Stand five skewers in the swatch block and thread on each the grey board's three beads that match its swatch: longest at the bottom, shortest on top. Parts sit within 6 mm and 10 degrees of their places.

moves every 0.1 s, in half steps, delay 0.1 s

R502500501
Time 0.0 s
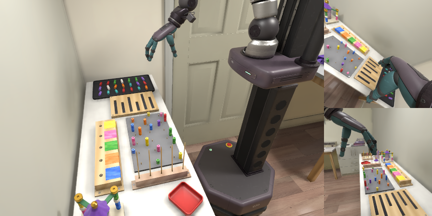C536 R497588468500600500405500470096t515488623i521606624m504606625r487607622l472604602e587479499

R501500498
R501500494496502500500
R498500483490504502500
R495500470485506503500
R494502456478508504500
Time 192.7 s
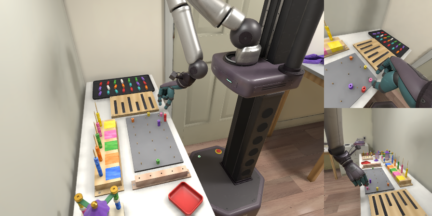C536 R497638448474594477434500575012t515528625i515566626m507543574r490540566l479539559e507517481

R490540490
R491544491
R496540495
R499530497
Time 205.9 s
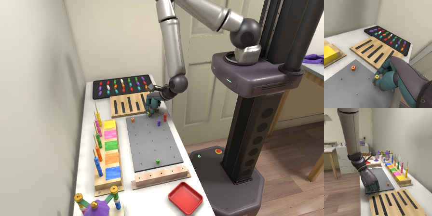C536 R480648446470594483451500587001t515535624i516557625m506544571r491540563l479539556e501525473

R495440497t500504499i501496499m500500497r499501498e533446511
R486422493e545430513
R465416484
R439418470r500501500
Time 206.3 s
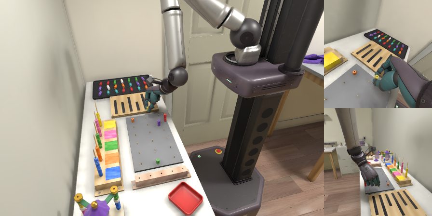C536 R479639446470594484451500587002t515534624i516557626m506544567r490541560l479540554e506516475

R419426457
R406432450
R403436448e507488486
R401440448e498500487
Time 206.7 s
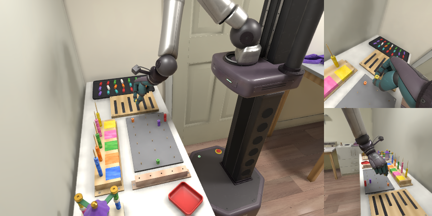C536 R466625439470594484451500587002t515534624i516557626m506544567r490541560l478541554e513506473

R401440448e492508485
R403440448e488512480
R410444452
R422450459
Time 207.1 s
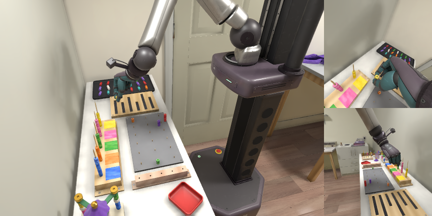C536 R448614429471594484451500587002t515534624i516557626m506544567r490541560l478541554e512507470

R438462467
R456470477
R471484487
R486498497
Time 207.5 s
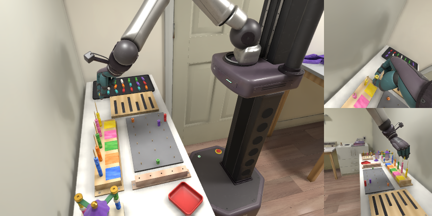C536 R436607423471594484451500587002t515534624i516557626m506544567r490541560l478541554e509509467

R495508504
R499510506t501504499m500500501
hold
R501502503
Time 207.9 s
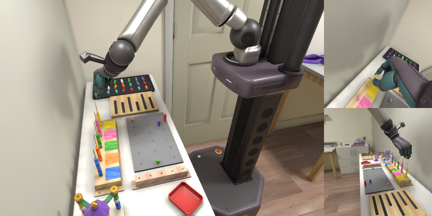C536 R434608422470594484451500587002t515534624i516557626m506544567r490541560l478541554e508510466

hold
hold
R491502495
R481504490
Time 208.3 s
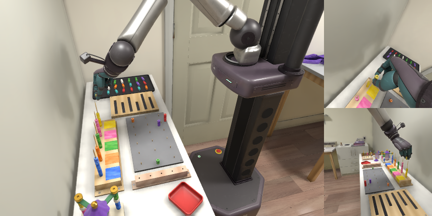C536 R433608422470594484451500587002t516534624i516557626m506544568r490541560l478541554e508510466

R481508490
R489508494
R496508498
R500510500
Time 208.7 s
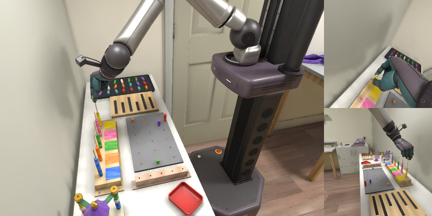C536 R430610421470594484451500587002t516534624i516557626m506544568r490541560l478541554e506513465

R502514501
R502518501
R502522501
R502530501
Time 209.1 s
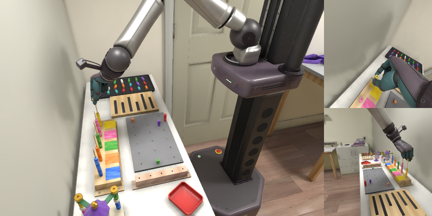C536 R430612421470594484451500587002t516534624i516557626m506544568r490541560l478541554e505514464

R502540501
R502548501
R502548501
R502540501
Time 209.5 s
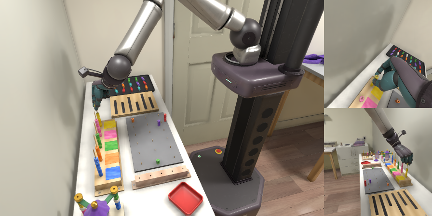C536 R430620421470594484451500587002t516534624i516557626m506544568r490541560l478541554e503518463

R502528501
R501516503
hold
hold
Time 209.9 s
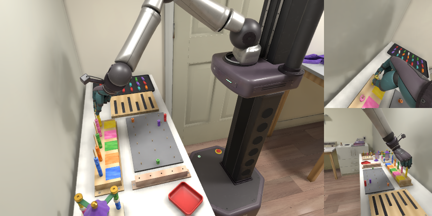C536 R430625420470594484451500587002t516534624i516557626m506544568r490541560l478541554e501522462

hold
Rt500502499i500498499
R504500502t499500500i500500501
Rt500498500i500502500
Rt500496500i500504500
Rt500493500i499508499m500500502r500500502l500500501
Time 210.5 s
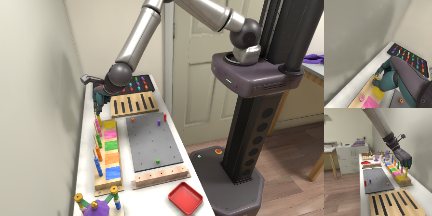C536 R430625421470594484451500587004t515532624i516558626m506544568r490541560l478541554e501522462

Rt500496500i499507500m500499503r500499503l500500502
Rt500499500i499504500m500499504r500499504
Rm500499503r500499503l500500502
R505496503m500500502r500500502
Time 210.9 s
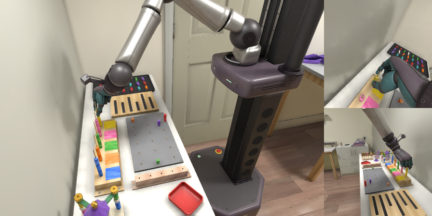C536 R430625421470594484451500587012t515528624i515565626m506543572r490540564l478540556e501522462

R512496507m500501502r500500502l500500502
R527494510
R544496510m500500501
R564500495l501499501e509482505
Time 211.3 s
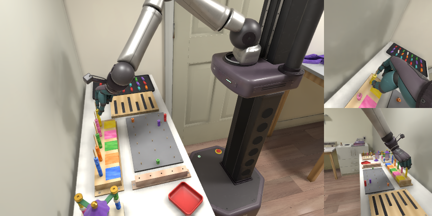C536 R433625422470594484451500587012t515528624i515566626m506544574r490540566l478540558e502520463

R579508471500496500500
R588518449500492500500
R593522436500488500500
R596524431500488500500
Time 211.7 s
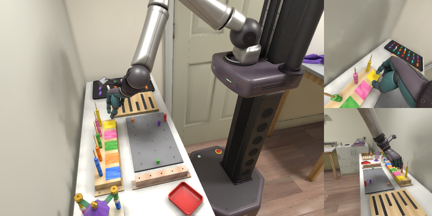C536 R447627416470594483449500586011t515528624i515566626m506543574r490540566l479539559e503518461

R595526428500486500500
R595528428500486500500
R595528428500486500500
R597526429500486500500e495528441
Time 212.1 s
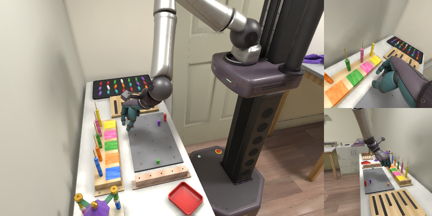C536 R464632403472594480442499581011t515528624i515566626m506543574r490540566l479539559e503519452

R597526429498486499500e498528440
R594526430498486499500e501530435
R592524429500486500500e503530429
R584522436500486500500e506530433
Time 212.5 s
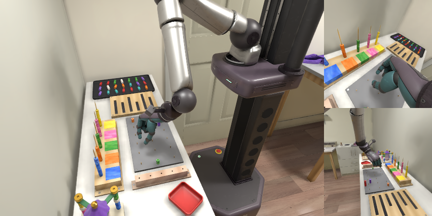C536 R481637389474594478435500576011t515528624i515566626m506543574r490540566l479539559e503523441

R574520446500486500500
R557516460500488500500
R542510472498490499500
R525508484498492499500
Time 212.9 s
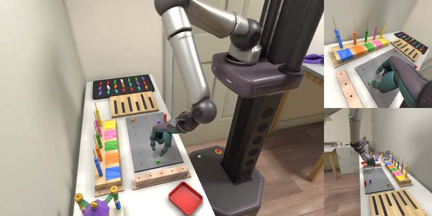C536 R493640380475594476429499570011t515528624i515566626m506543574r490540566l479539559e504528429

R509510496
R501512503
R497510505
R500506504
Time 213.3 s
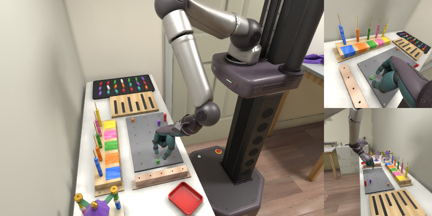C536 R495642378477594475427500568011t515528624i515566626m507543574r490540566l479539559e504529427

hold
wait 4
R500498504
hold
hold
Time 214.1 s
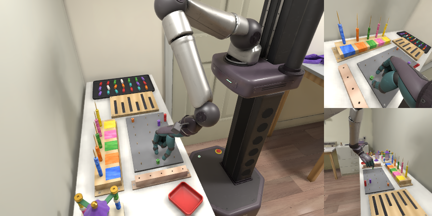C536 R495643379477594475427500568011t515528624i515566626m506543574r490540566l479539559e504530427

hold
R498502499
R494508494
R490516493
R490522493
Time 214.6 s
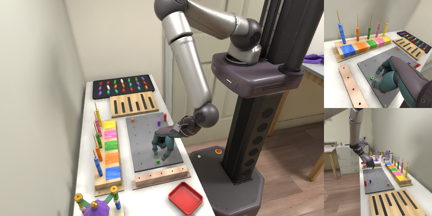C536 R494644378477594475427500568011t515528624i515566626m506543574r490540566l479539559e504531427

R494522494
R496520495
R498514499
R499510502
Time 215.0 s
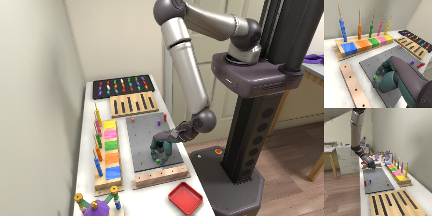C536 R493648377477594475427500568011t515528624i515566626m506543574r490540566l479539559e503534425

hold
hold
Rt499505500i500494500
hold
Rt500505500i501494500
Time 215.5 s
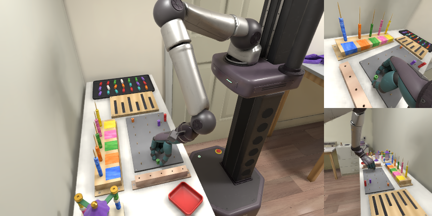C536 R493649377477594475427500568010t515529625i515565626m507543574r490540566l479539559e503535425

Rt500505500i501494500
Rt500506500i501494500
Rt499506500i500494500
Rt500505498i501495498
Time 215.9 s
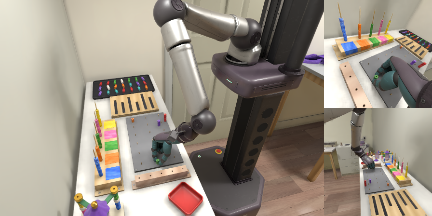C536 R493649376477594474427500568003t516533625i516558626m506543574r490540566l479539559e503535425

Rt500509496i501492496m500500497r500500497l500500498
R499500502
R501492503t500511497i501491497m500500497r500500497l501500497
R502482501t500509498i501492498m500500497r500500497
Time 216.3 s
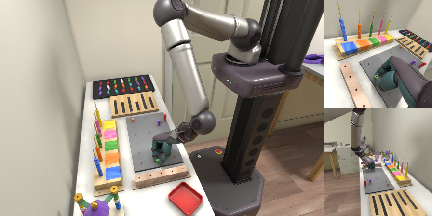C536 R492649377477594474427500568002t515534624i516556625m507543572r490540564l479540558e503535425

R502466501t501507499i501493499m500500497r500500497l500500498
R499450502m500500497r500501498
R490430506l500501499
R475416509
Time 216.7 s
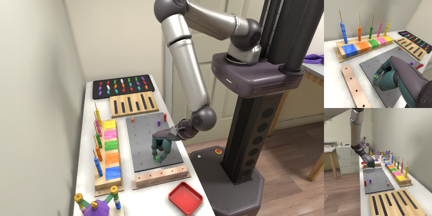C536 R492644376477594475427500568001t515534625i516557627m507544568r490540561l479540555e504531426

R448416518500504500500e507442556
R422422524500508500500e503452563
R403430530500512500500e501464562
R395436532500516500500
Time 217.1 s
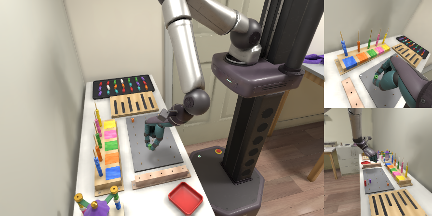C536 R484630379476594475429500570002t515534625i516557627m507544567r490541560l479541555e505521435

R392438533500518500500
R392438533500518500500
R395438532500518500500
R397442532500518500500
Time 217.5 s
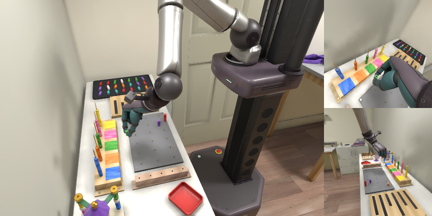C536 R465618384474594478436500577002t515534625i516557627m507544567r490541560l479541555e506516444

R408448528499518502500
R422456524501518503500
R442466519501516503500
R459476514500512500500
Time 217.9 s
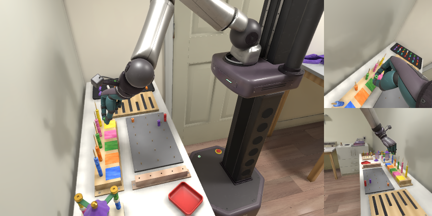C536 R447609389472594481445500584002t515534625i516557627m507544567r490541560l479541555e506515448

R478490511500508500500
R491504509
R498510508
R499508506
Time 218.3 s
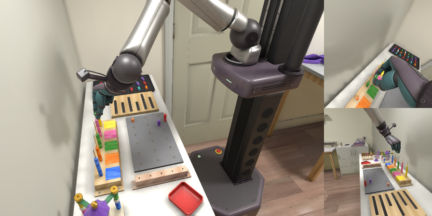C536 R442607391471594483450500587002t515534625i516557627m507544567r490541560l479541555e505516448

R500504504
hold
hold
hold
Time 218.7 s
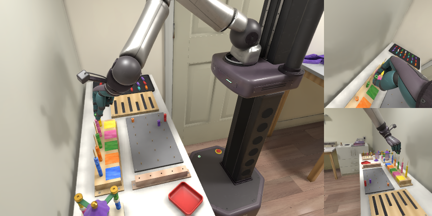C536 R441608392470594483450500587002t515534625i516557627m507544567r490541560l479541555e505517448

R490502497
R481504492
R481506492
R488506496
R496508500
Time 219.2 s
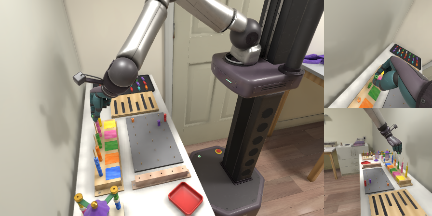C536 R439609390470594483450500587002t515534625i516557627m507544567r490541560l479541555e504519446

R499510502
R501514503
R503516504
R504522502
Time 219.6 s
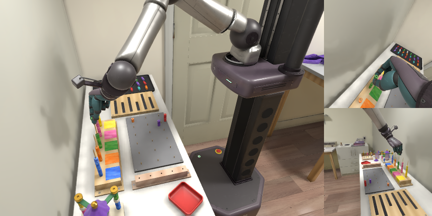C536 R438611390470594483450500587002t515534625i516557627m507544567r490541560l479541555e503520446

R504530502
R502542501
R502548501
R502548501
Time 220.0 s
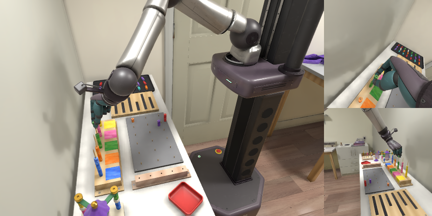C536 R438616390470594483450500587002t515534625i516557627m507544567r490541560l479541555e502523444

R504540502
R504528502
R502516501
R502506501
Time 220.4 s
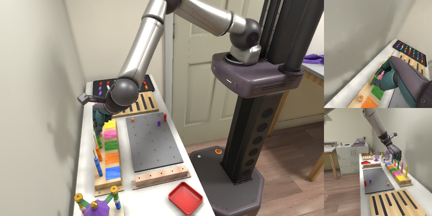C536 R438624390470594483450500587002t515534625i516557627m507544567r490541560l479541555e500528443

hold
hold
Rt501503499i501496499
Rt499500500i499500500
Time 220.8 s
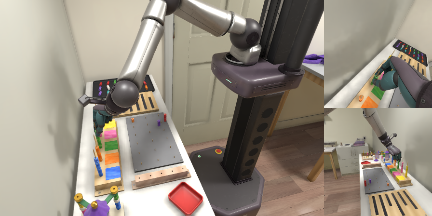C536 R438625390470594483450500587001t515534625i516557627m507544567r490541560l479541555e500528442

Rt500498500i500502500
Rt500496500i500504500
Rt500491500i499511499m500500502r500500501l500500501
Rt500494500i499509499r500500502l500499502
